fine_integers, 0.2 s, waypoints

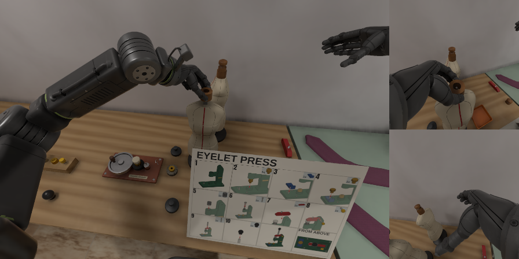R 563 -299 442, 11 80 -59, 99 -14 0, 81, tips 13 -22 96, 18 101 97, 4 102 98, -11 102 95, -24 98 78. L 518 4 348, -3 -64 -77, -100 6 -2, 27, tips 12 -15 104, 20 -55 105, 5 -55 105, -9 -36 47, -18 -35 43. Base. Camera 134 5 599, 69 5 -73, 8 -100 0
56283,-29921,44248,-17852,-15549,-9129,8060,1296,-2219,9629,1790,10117,9708,372,10156,9829,-1078,10184,9531,-2366,9762,7824,51837,364,34757,17513,-18765,6545,2693,1174,-1544,10426,1960,-5450,10491,467,-5544,10499,-850,-3610,4666,-1829,-3488,4297,0,0,0

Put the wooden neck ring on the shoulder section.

56317,-29962,44223,-17906,-15495,-9177,8060,1289,-2232,9620,1798,10187,9663,377,10169,9825,-1072,10171,9465,-2396,9892,7773,51876,398,33555,17517,-18759,6541,1189,1274,-3173,10119,1849,-4671,10251,457,-4757,10202,-799,-3469,4773,-1775,-3390,4289,19,-63,5
